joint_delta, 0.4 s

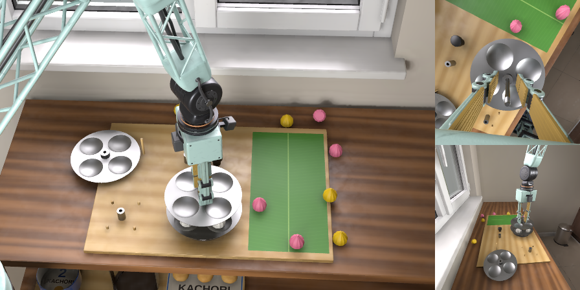R joints 52 41 124 1 14 18, 414 -492 134, 1 0 -100, -95 -32 -1, 46. Torso joints 228. Base. Camera -663 -647 1509, 66 7 -75, 8 -100 -2

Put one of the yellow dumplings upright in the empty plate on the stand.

R505485479498537497508
